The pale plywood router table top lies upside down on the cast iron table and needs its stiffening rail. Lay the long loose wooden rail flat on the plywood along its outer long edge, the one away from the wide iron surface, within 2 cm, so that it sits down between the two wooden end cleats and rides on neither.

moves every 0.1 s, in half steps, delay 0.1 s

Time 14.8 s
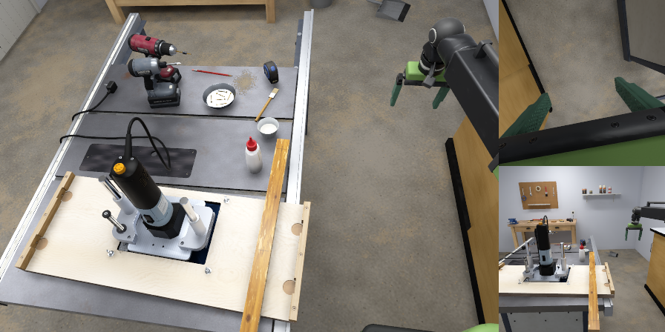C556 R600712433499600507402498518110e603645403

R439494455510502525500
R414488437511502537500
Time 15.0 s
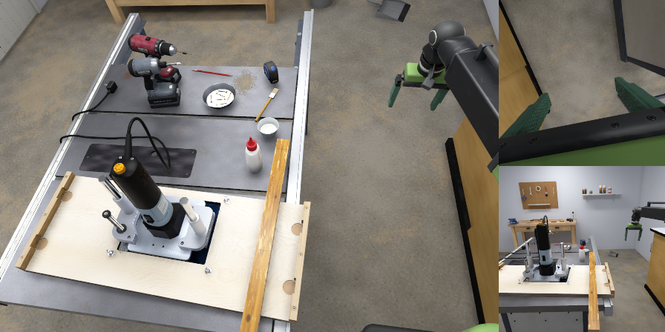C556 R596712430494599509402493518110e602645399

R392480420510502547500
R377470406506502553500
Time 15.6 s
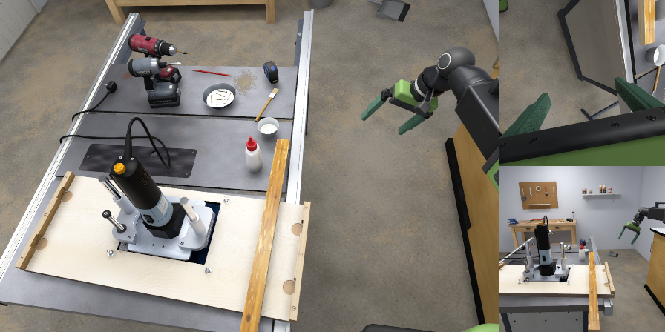C556 R566704407454588512414453519110e600645374

R366450386471494542500
R368450384465492537500
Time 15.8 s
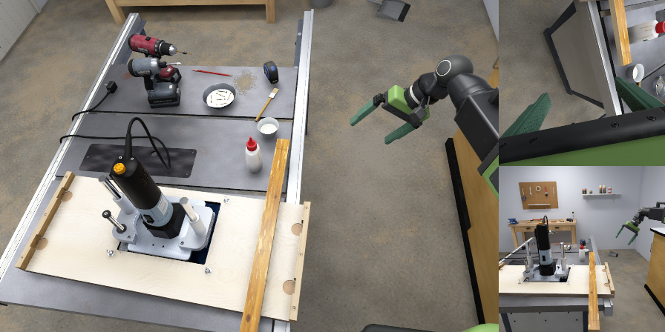C556 R555700398443582505420444522110e597645369

R370452384460492531500
R371454382454490525472
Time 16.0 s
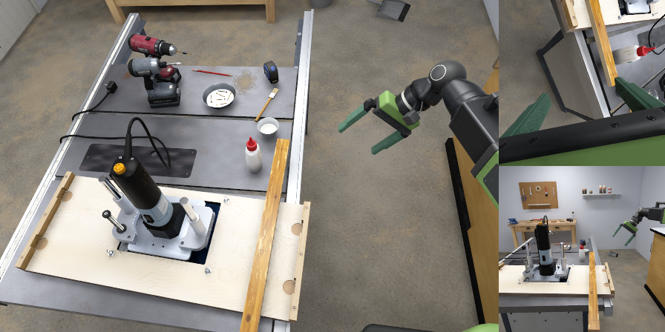C556 R544697388436577496425439526110e592645366

R373458382451488516500
R373462380449484508500
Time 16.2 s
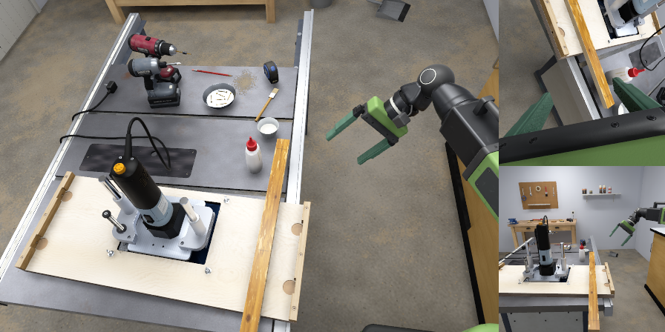C556 R533693379432572484428439532089e585645365

R375466380448482500500
R377470378446482492500
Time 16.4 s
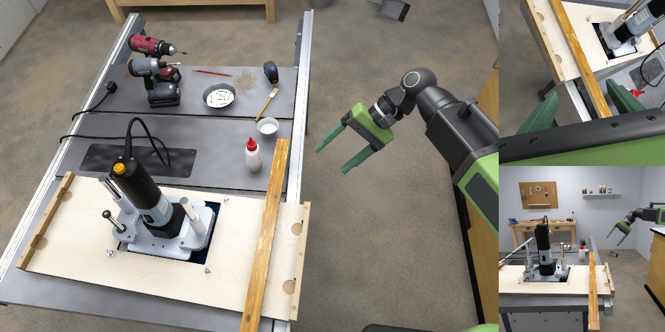C556 R523691369432568471427443537082e576645364

R377474378447480484500
R379478378450480476500
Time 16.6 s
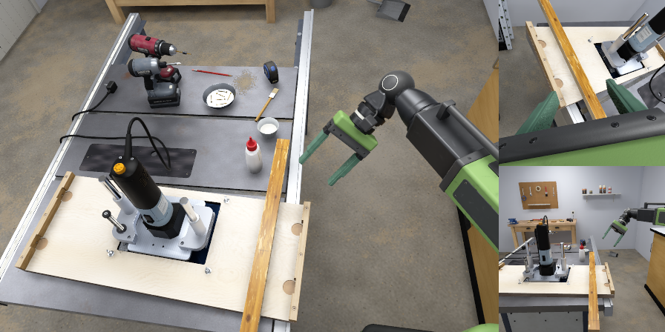C556 R513689359436565458423451541082e565645364

R381482381452478470500
R383486381457478463500
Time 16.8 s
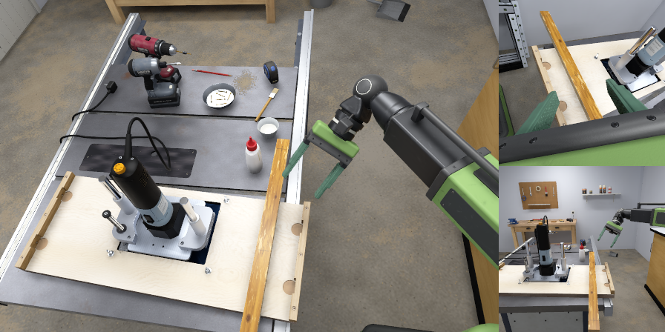C556 R503687349444563446417463542082e552645363

R390490389463478459500
R401494400471478460500
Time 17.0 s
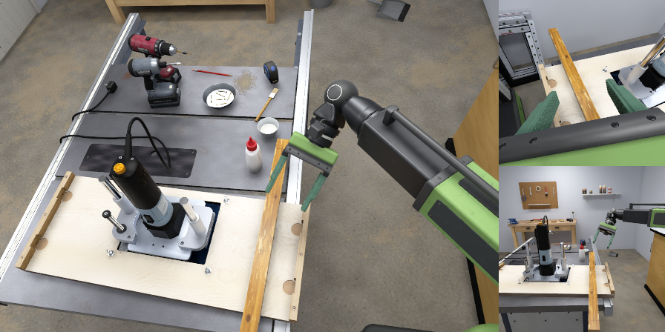C556 R493687339455562435411478540082e538645362

R420496420479482464500
R439496437484486471500
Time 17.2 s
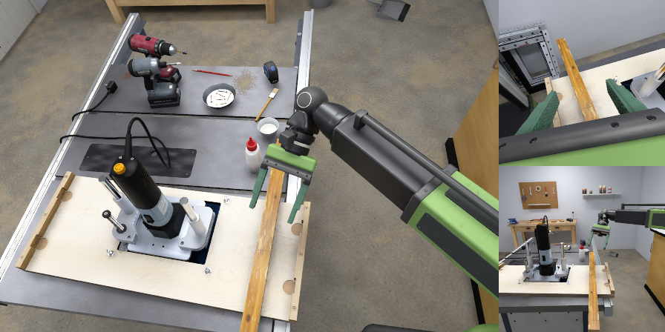C556 R486686332466561429407490536082e525645360

R459496459489492481500
R478498478495496490500
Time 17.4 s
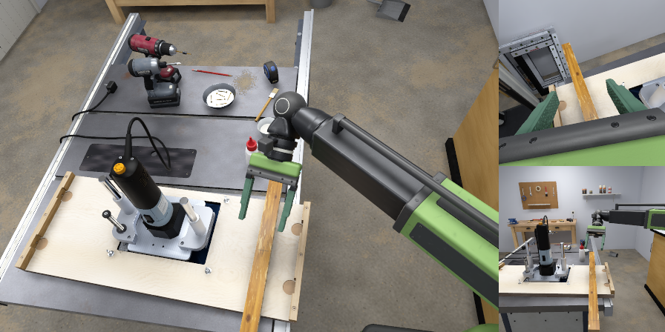C556 R482686328472561426406498534082e517645359

hold
hold
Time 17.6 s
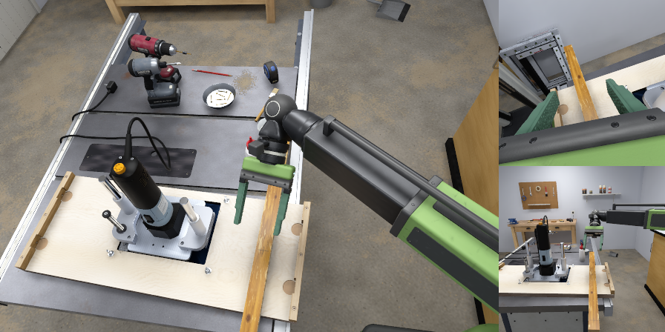C556 R480686327474561425406500533082e515645358

R500498500
hold
R500500500
R500508500e500508500
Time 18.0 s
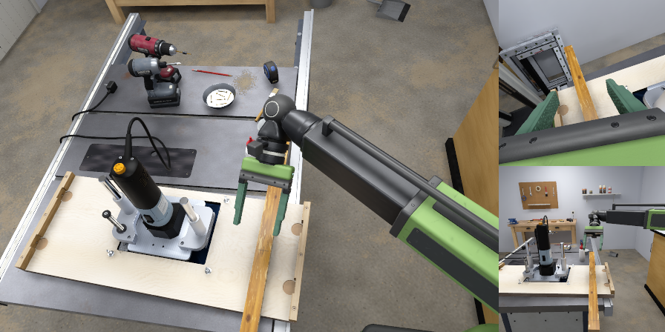C556 R480686327474561425406500533082e515645358

R500520500e500520500
R500538500e500536500
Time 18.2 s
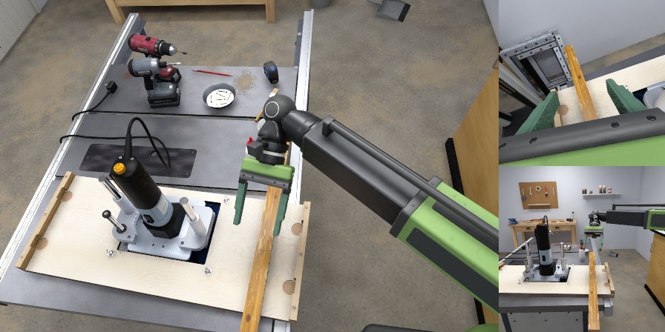C556 R480687327474561425406500533082e515646358

R500554500e500548498
R500568500e498556496
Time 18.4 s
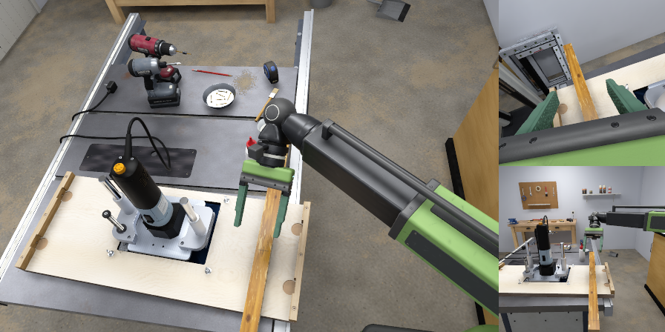C556 R480691327474561425406500533082e515650358

R500572500e498558496
R500568500e498558498
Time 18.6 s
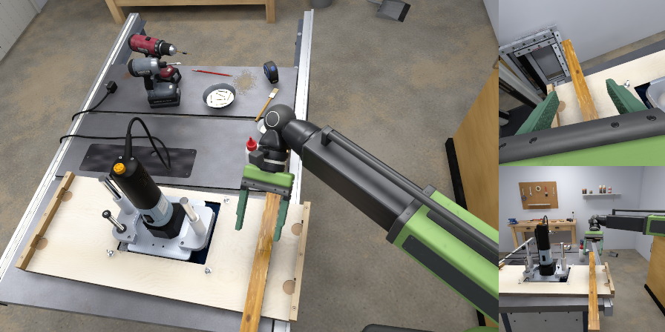C556 R480697327474562426406500533082e515655358

R500566502e500558500
R500566502e500558500
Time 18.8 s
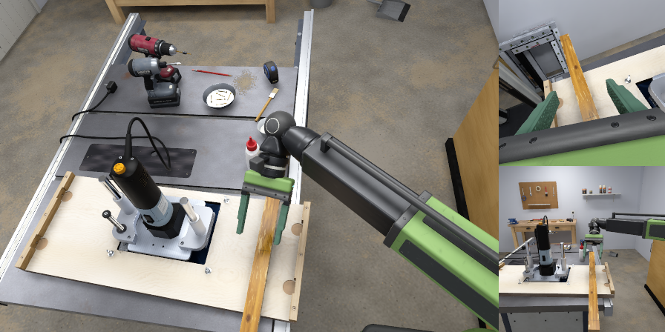C556 R480702327474562426406500533082e515660358

R500566502e500558500
R502564500e500558500
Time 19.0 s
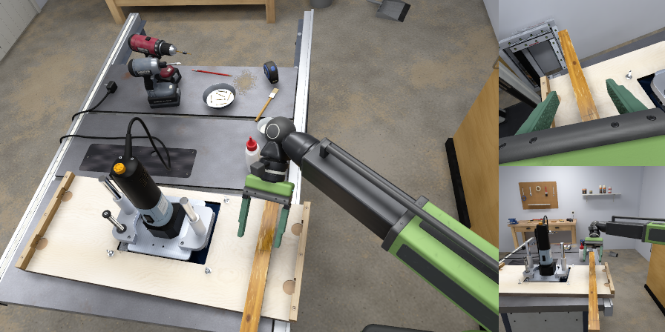C556 R480707327474562426406500533082e515665358

R502564500e500558500
R500562500e500558500
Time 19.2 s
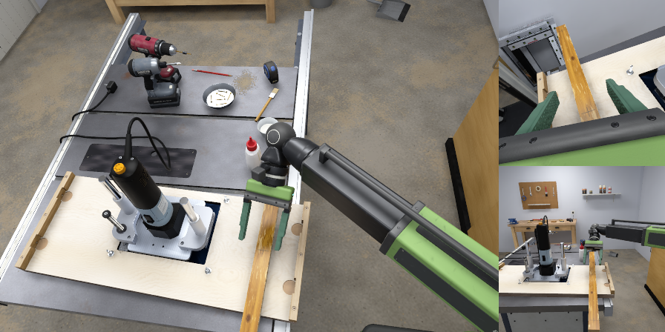C556 R480712327474562426406500533082e515670358

R500560500e500558502
R500554500e500558504
